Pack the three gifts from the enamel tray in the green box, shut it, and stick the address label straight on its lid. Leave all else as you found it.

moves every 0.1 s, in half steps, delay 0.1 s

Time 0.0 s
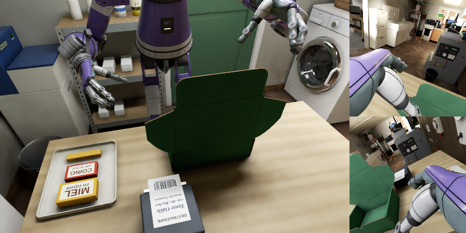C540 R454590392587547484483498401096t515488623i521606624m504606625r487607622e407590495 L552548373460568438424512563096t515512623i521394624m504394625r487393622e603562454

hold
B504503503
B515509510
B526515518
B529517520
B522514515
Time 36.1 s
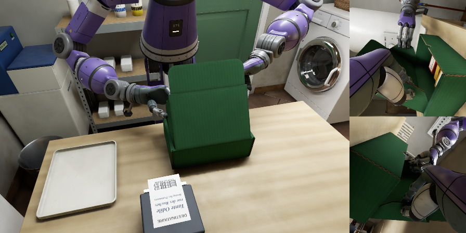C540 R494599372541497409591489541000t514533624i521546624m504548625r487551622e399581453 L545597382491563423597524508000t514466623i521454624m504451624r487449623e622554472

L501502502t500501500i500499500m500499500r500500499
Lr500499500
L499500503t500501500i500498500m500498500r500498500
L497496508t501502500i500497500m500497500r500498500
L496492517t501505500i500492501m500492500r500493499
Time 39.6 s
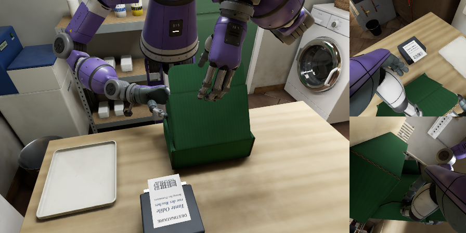C540 R494599372541497409591489541000t515533624i521546624m504548625r487551622e399581453 L513565362469589533503467594082t515502624i521405625m504405626r488404622e582551411

L464522518501498502500
L483520522
Ri499495498m501495497 L492522523
L496524521e513514510
L497526519
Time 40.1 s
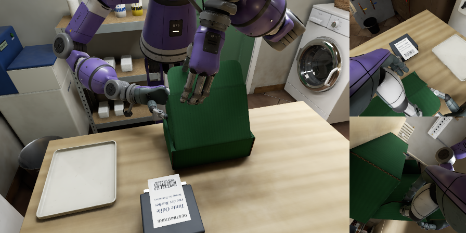C540 R494599372541497409591489541000t515533624i520546624m505548624r487551622e399581453 L505570367468589533503466594082t515502624i521405625m504405626r488404622e577555410

L501530517t501499500
L501534513
L500536511t499497500
L501538508
L504538505t497494501
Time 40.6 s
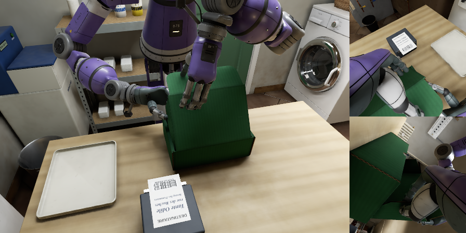C540 R494599372541497409591489541000t517533624i520546624m505548624r487550622e399581453 L505577370468589533503466594085t517505624i521405625m504405626r488404622e579559413

L504536500
L506536498t496493501
L505524496t495492501
hold
Rt502513496i500496498 Lt494492501
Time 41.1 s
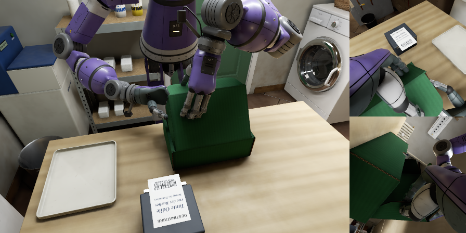C540 R494599372541497409591489541000t516533624i520546624m505548624r487551622e399581453 L505584370468589533503466594084t517504624i521405625m504405626r488404622e580562416

Lt494492501
Lt494491501
hold
hold
Lt494492501
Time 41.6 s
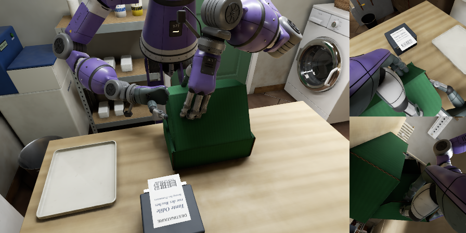C540 R495599372541497409591489541000t516533624i521546624m505548624r487551622e399581453 L505584370468589533503466594082t516502624i521405625m504405626r488404622e580563416

L500500500500500500500
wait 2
Lt496493500
hold
Rt501507498i500498499m500498499r501498499 Lt496496500i500498500m501499500r500498500
R499500503t501500500i500499500m500499500r500499500 Lm501499499
R498502512t500499500i500501500m500501500r500501500 Lt497497500i500499500
R495504524t500499500i500502500m500502500r500502500 Lt497497500
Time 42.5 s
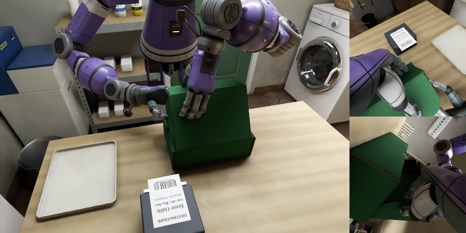C540 R494599372541497409591489541001t516532624i521547624m505549625r487551623e399581453 L505584370468589533502466594082t514501625i521403625m504403625r488403622e580563416

R492504536t500499500i500503500m500502500r500503500
R489504544t500498500i500503500m500503500r500503500 Lt498497500m499500501
R475500548507504497500t500492500i500514501m500512500r500511500 L504506498496500500500
R453494548518508490500t499494500i500515501m500512500r500515500 L506514498490498498500t498498500
R441488536528510484500t499497500i500513501m499512501r501511499 L506518498488498497500
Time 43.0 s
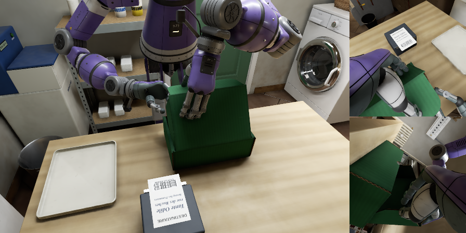C540 R491600381540499408591488540010t516528624i521552624m505554625r487556623e397578462 L505584370468589533502466594084t514503624i521403625m504403625r488403622e580563416

R442486512533514479500t499502500r501504499 L503516497487498495500
R450486489535516476500t500503500 L503514497488498497500
R453486477537516475500t500503500i500501500 L505512496490500498500t497495501
R460486472540516476500 L505512496493500499500
R464484467540518476500 L503510497493500499500t497494501
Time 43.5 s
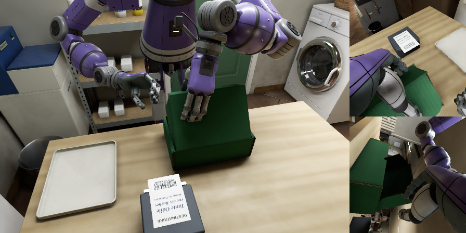C540 R477597384531519407590462522023t515527624i521565625m504566625r488567622e391570472 L505587370469592524500475597086t515505624i521403625m504403626r488403622e581565418

R471482462538518477500 L503512497t497493501
R476478460536516478500 L504514494
R481474456538516477500 L505516491497500499500
R486472452538516477500 L504516489
R493470449538518477500 L504516489
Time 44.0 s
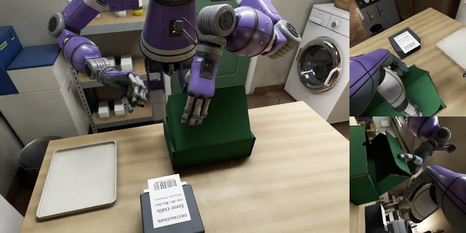C540 R469593374525545414581442492023t515528624i521565625m504566625r488567622e390569472 L505590369470593521500478598085t515504624i521403625m504403626r488403622e582566419

R497470447538516477500 L503518492497500499500
R498470444539516474500 L504520494t498493501
R499472442538516477500 L503522497495500498500
R504478437538516477500e549554442 L503524501490500498500
R507480436538516477500e552552430 L501526506486500497500
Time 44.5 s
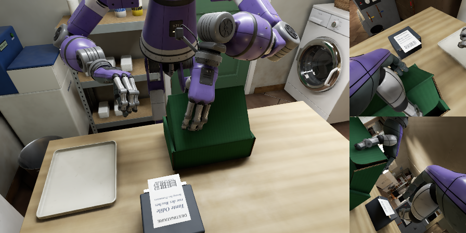C540 R468586361526568431564434459023t515528624i521565625m504566625r488567622e396578463 L506594367470594519500480598085t515503624i521403625m504403626r488403622e582568420

R512482436536516478500e549540422 L500526511483500496500
R511486439534516479500e545526422 L501528513485500496500
R508490453526512484500e533514440 L502524510488500497500m500502500
R505496476e516506471 Lt499494500
Re504502494 Lm500503500
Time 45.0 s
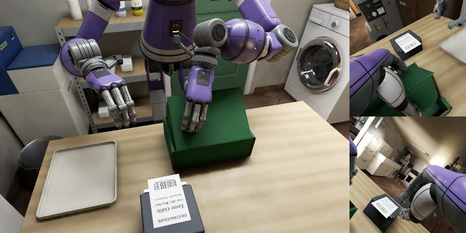C540 R471582347532581450544441433023t515528624i521565625m504566625r488567622e408587444 L505598370472596506499494600086t514503624i521403625m504401625r488402622e584571424

Lm500504500r500501500
hold
L503514501502500499500t499495501m500505501
L504520505497500497500
L504526509489502496500m500505501
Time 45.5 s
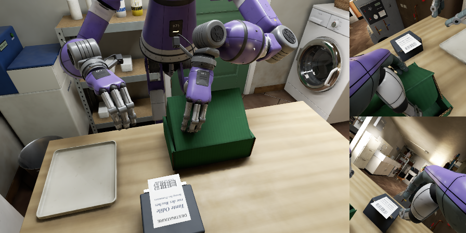C540 R471582346532581451544441432023t515528624i521565625m504566625r488567622e408587443 L505599370473596504499496600086t515503624i521403625m504401624r488402622e584572425

L502528510487502495500m499506501
L502530510485500496500i500501501m499507502r499501500
L503530512486500497500
L503526512490500498500t499495501m499508502
Li499502500
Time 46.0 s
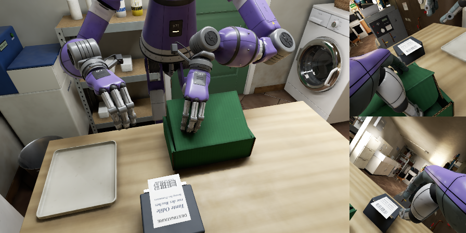C540 R471582346532581451544441432023t515528624i521565625m504566625r488567622e408587443 L505603372476596487500513599086t515503624i521402626m505400625r487402621e585576430

L503516501504500498500m499510501r500502500
Lt499494501i500501501m499503501
Lt500491501i500503501
hold
L503512503508500499500t500496500i500502500m500502500r500501500
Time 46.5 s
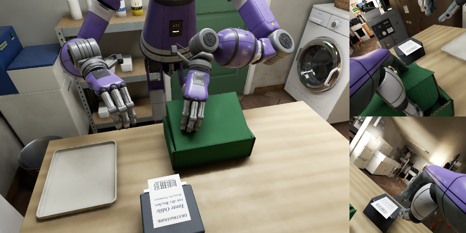C540 R471582346532581451544441432023t515528624i521565625m504566625r488567622e408587443 L505603372476596485500515599086t516502625i521402626m504399625r487402621e586577431

L502512506513498499500t500502500i499500500m500501500
L502512510516498502500t500503500i500499500m500501500r500499500e501494493
L501510513518498501500t499503500m500500501
L503510512520500502500t499500500i500499500m500501501r500500501
R500500500 L501512513523500503500t500502500m499501501r500500501
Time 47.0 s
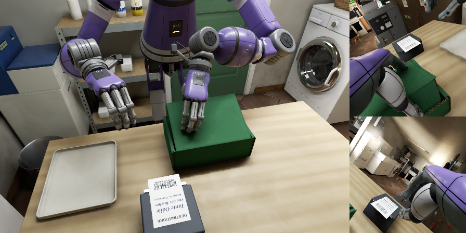C540 R471582346532581451544441432023t515528624i521565625m504566625r488567622e408587443 L505603374476597492499508600094t516505624i521398625m505394624r488397620e586576430

L503516512523498503500t500506499i500496499m499500501r500497501
L502518510520498502500t500506499m498501501
L501518508516500502500m498504501r499498501
L502518506513500501500m497505502r499499501
L502518504512500502500m498507502
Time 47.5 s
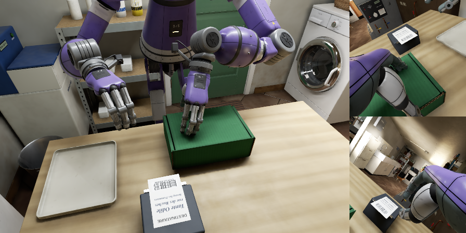C540 R471582346532581451544441432023t515528624i521565625m504566625r488567622e408587443 L505605377474596505499494600096t515512623i521395624m505390624r488391621e585576429

Lm498507502r499501501
Lm498508502r499502501
hold
Lm498509502r499502501
L502500504t500495501i500509501m499510500r500507500
L501474502t500489501i500515501m499515500r500513500
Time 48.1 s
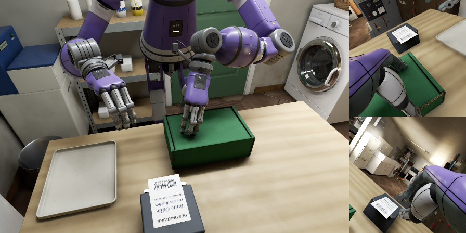C540 R471582346532581451544441432023t515528624i521565625m504566625r488567622e408587443 L505605377473596506499494600096t515512623i521395624m504391625r488392622e585576429

L511454500504504500500t500485501i500514500m500512500r500512500
R501500497 L529450496500510500500t500487500i500511500m501511500r500511500
R505502496500502500500 L549464498496520500500t500488500i500512500m500512500r500512500
R510502493502504499500 L562476497490532502500t499488500i500513500m500512500r500512500e575462533
R512502493502506499500 L565484498488542503500t500487500i500511500m500512500r500512500
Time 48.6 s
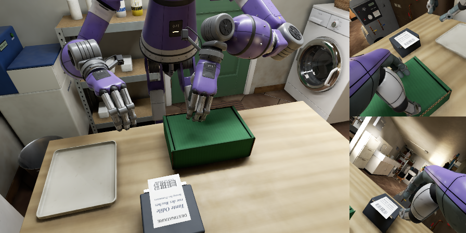C540 R472583345532581451543441432023t515528624i521565625m504566625r488567622e409588443 L512596377474596508509494599062t515492624i521418625m504413625r488412622e590571429

R512502493501506502500 L565490498486546502500t500490500i500505500m500511500r500511500
R512504493501508502500 L564494501486546502500t500499500m500501500
R511504491500508500500 L565496500486546502500t500495499i500505499m500501499
R513504490500508500500 L569496499486546502500t500498500i500501500m500502500
R515504489503508501500 L567498499486546502500t500497500i500502500m500503500
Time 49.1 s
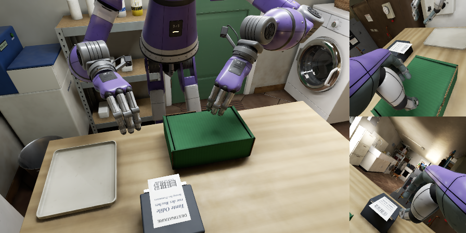C540 R475583343529581449539442429023t515528624i521565625m504566625r488567622e415591441 L529594377476597506548507587041t515481624i521427625m504422625r488425622e609561441

R518506486503510501500 L572496500486546502500t500500501i500498501m500501501
R521506482501512502500 L578496499486546502500t500501500m500501500
R526508480501514502500 L584498499486546502500
R533508475503518501500 L587502500486546502500
R538510471503520501500 L589502499486548502500
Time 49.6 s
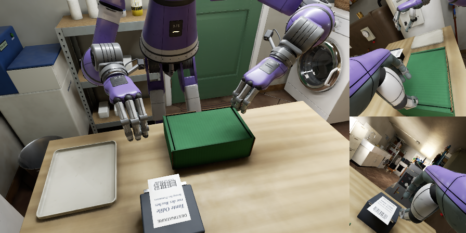C540 R480585339522583448532443424023t515528624i521565625m504566625r488567622e426596438 L549593376476597503578518560040t515481624i521426626m504425625r488425622e617554451

R539510470503522501500 L587504500486548502500
R538510471503522501500 L581504500486544502500
R536510473503520501500e554502479 L576504500485540500500
R525506483501514502500e524496481 L555504500489528500500
R511502491 L524502500496514500500
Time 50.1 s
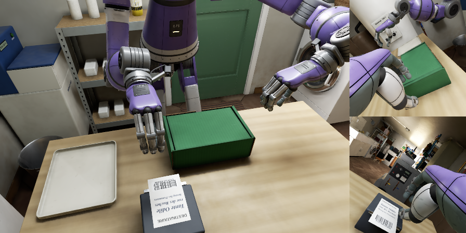C540 R489587331512584447518446418023t515528624i521565625m504566625r488567622e445599432 L570594376475597499594525524040t515481624i521426626m504425625r488425622e617554451

hold
hold
L500500500
R499514503496500500500e490502513
R499536507488500497500e476508534
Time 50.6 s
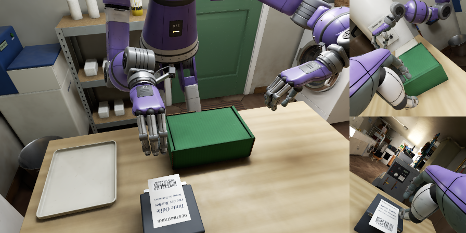C540 R490587330511584446517445418023t515528624i521565625m504566625r488567622e446598431 L572594376475597500595525520040t515481624i521426626m504425625r488425622e616554450

R501560513481500495500e474514557
R502572514476500495500e491518569
R504572509479500496500e499514559
R506564498486500497500e503506532
R505552487e502500504
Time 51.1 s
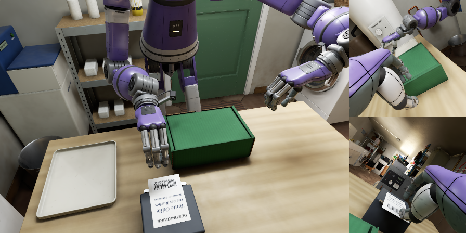C540 R490603332513573433514432428023t515528624i521565625m504566625r488567622e442602444 L572594376475597500595525520040t515481624i521426626m504425625r488425622e616554450

R506542478497500499500e503498488
R505526472e509498481
R504514474
R503506481
hold
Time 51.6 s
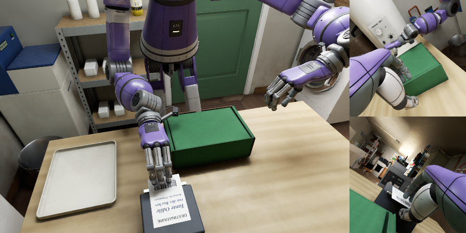C540 R492611327514572432514430430023t515528624i521565625m504566625r488567622e444601442 L572594376475597500595525520040t515481624i521426626m504425625r488425622e616554450

hold
hold
Rt500504500i500496500m500495500r500495500
hold
Rt500504500i500496500m500494500r500495500
Rt500504500i500496500m500494500r500495500
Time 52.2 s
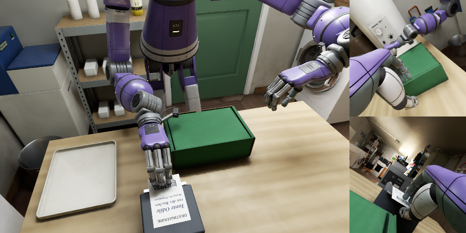C540 R492611326514572432514431429016t515531624i521562625m504561626r488562622e445601441 L572594376475597500595525520040t515481624i521426626m504425625r488425622e616554450

Ri500496500m500494500r500495500
Rt500504500i500496500m500494499r500495500
Rt500505500i500495500m500500499r500494500
Rt500501500i500495500m500500499r500494500
Ri500495500
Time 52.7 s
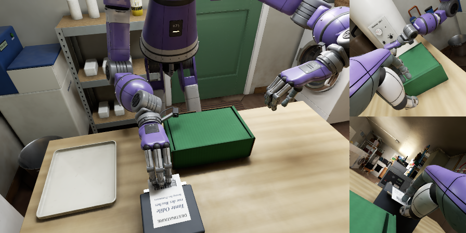C540 R492611326514572432514430430009t515533625i521556625m504558626r488554622e445601441 L572594376475597500595525520040t515481624i521426626m504425625r488425622e616554450

Rt500506498i500498499m500497499r500499499
Rt501511497i500498498m500496499r500498499
Rr500499499
Ri500497499
hold
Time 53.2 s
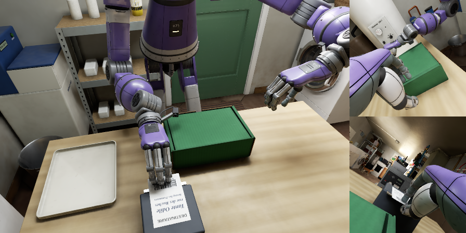C540 R492610326514572432514430430005t515536624i521555625m504557626r487553622e445601441 L572594376475597499595525520040t515481624i521426626m504425625r488425622e616554450

hold
R498488496t501508498i500496499
R498472496499500498500t501509497i499495498m501496498
R502456499497500499500t501509497i499494498
R505448507496500500500t500507498i499494498m500497499r500498499
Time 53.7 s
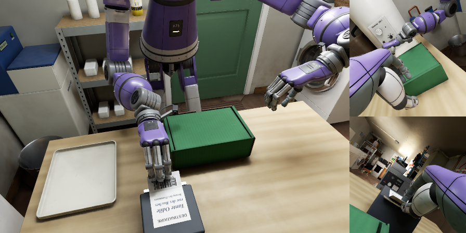C540 R492607326514571431514430430000t516541623i521553625m504555624r488552621e444601440 L572594376475597500595525520040t515481624i521426626m504425625r488425622e616554450

R511432519493500499500t500508497i500493497
R518424531492500497500t500508497i500493497m500497499
R527426543490500498500t501509497i500492497m500496499e507504512
R534436555490500498500t501510496m500496498e501504513
R543454571490500498500t501511496e500506524
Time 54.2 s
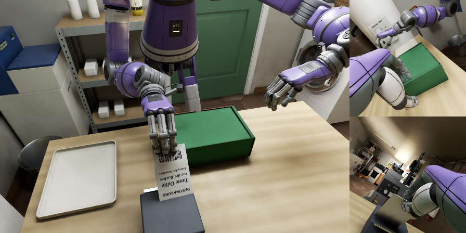C540 R496589333515566427513425435000t516542623i521552625m504554625r488551621e443601441 L572594376475597500595525520040t515481624i521426626m504425625r488425622e616554450

R552470584490502498500i499491496m501496498e498506531
R560486594490502498500e506508543
R562498598491500499500e503506542
R562506599491500499500e501504539
R562508598490500498500e500502530
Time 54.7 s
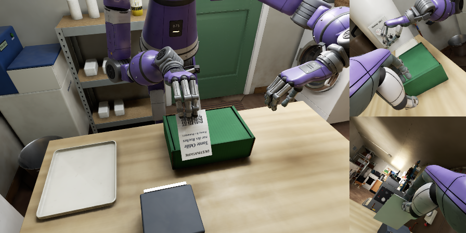C540 R510583356515560421511420441000t516542623i521552624m505553625r488551621e444603449 L572594376475597500595525520040t515481624i521426626m504425625r488425622e616554450

R557508591492500497500e504502524
R548508577493500499500e503502507
R529506546e501500497
R511502515e498500494
hold
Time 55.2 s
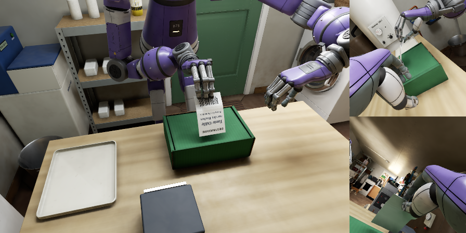C540 R522585374516555418510416446000t516542623i521552624m505553625r488551621e444603454 L572594376475597500595525520040t515481624i521426626m504425625r488425622e616554450

hold
hold
hold
R496514502501502497500 L484500494501502497500
R493528505500504496500t500510497m500495498 L467502490501502493500
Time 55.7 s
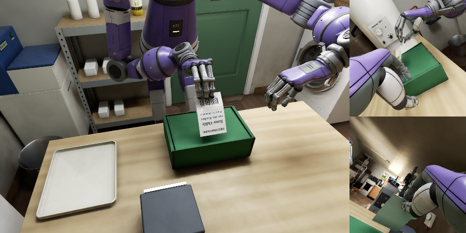C540 R522585374516555418510416446000t516542623i521552624m505553625r488551621e444603453 L572594376475597500595525520040t515481624i521426626m504425625r488425622e616554450

R495530504 L451500486501500491500
R497522503499502498500 L444500485501500491500
R498524512 L436500482500502489500e482498464
R496532521497500499500 L425500478501502487500e477498456
R494538527 L421500478501500487500e472500451
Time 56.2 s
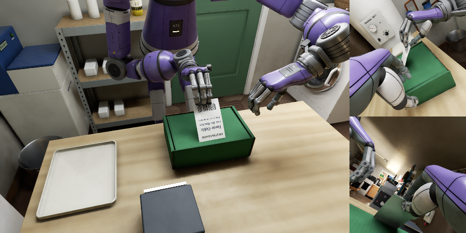C540 R521592376515554417507416446000t515542623i521552624m504553625r488551621e443603457 L558594372483599501597516519040t515481624i521426626m504425625r488425622e613555443

R494540527496500500500 L414502476501500487500
R496540521 L411500475500502485500
R497538514496500500500 L408498474500502485500
R498532510496500500500 L418500476501502487500
R499528507 L430502480502502488500
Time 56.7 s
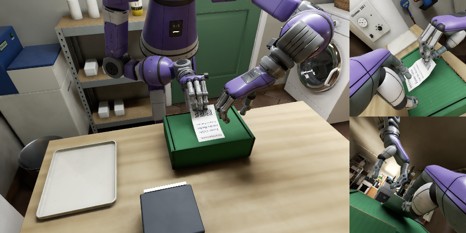C540 R520602381515551415506414449000t515542623i521552624m504553625r488551621e439603460 L536594366497600502598503518040t515481624i521426626m504425625r488425622e603555429

R500516504 L458500488
R501506502500500500500 L485500496
hold
hold
L483522496498498501500
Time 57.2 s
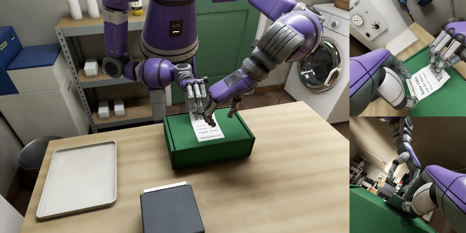C540 R519605382515550415506414450000t515541623i521552624m504553625r487551621e439602461 L529595364501600503598499518040t515481624i521426626m504425625r488425622e596555422

L469542494
L467550495e479516492
L476542495e484512494
L488534498e489512500
L496528502
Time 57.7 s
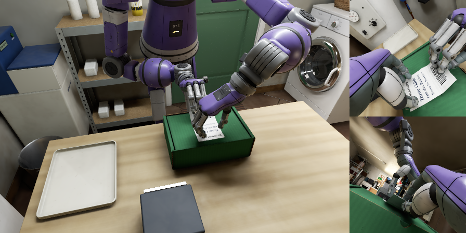C540 R519605382515550415506414450000t515541623i521552624m504553625r487551621e439602461 L523604362501600502598499518040t515481624i521426626m504425625r488425622e592558421

L500518500
Ri499490496m500494497 L501516502
L503512501
hold
Li500498500m500500501
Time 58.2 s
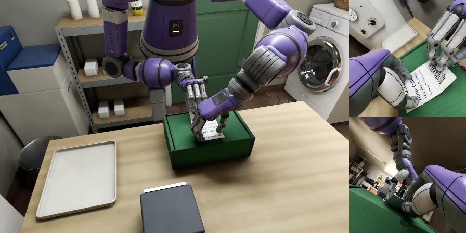C540 R519605382516550415506414450000t515541623i521552625m504553625r487551621e439602461 L522607362500600501598500518040t515481624i521427626m504425625r488425622e591560421

Lt500499500
Rt500508497i499493497m500496498
R500498500t500503499i500498499m500499499
R500496500t500499500i500501500m500501500r500501500
R500496500t500499500i500501500m500501500r500502500
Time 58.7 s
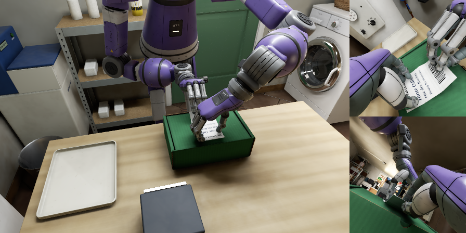C540 R520604382516550415506414450000t515541624i521552625m504553625r488551621e439602461 L522607362500600501598500518040t515481624i521426625m504426625r488425622e591560421

R500496500502500499500t500498500i500502500m500502500r500503500 Li499498499
R500496500t500497500i500503500m500503500r500503500
R498496501t500494500i500507500m500507500r500508500 Lt499499501i500499500m500500502
Rt500491500i500508500m500507500r500509501 Lt499498500m500499501
R499498503503500501500t500492500 Lt500494499i500503500m500501500
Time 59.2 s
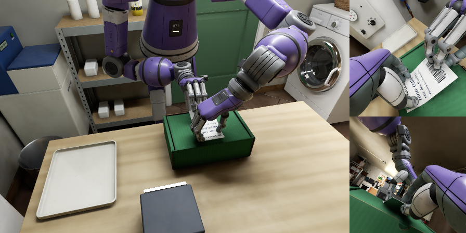C540 R519603382516551415506414449008t515535624i521557625m504559625r488557620e439602461 L522607362500600501598500518041t515481625i521424625m504426625r488425622e591560421

Rt499493500i500503501m500503501r500504501 Lt500490498i500506499m500502499
R500496504 Lt500492499i500504500m500502500
Ri500501500 Lt500496499
R500498504t499499500 Lt500501500m500501501
R500498504503500501500t499500500 Li500499500m500500501
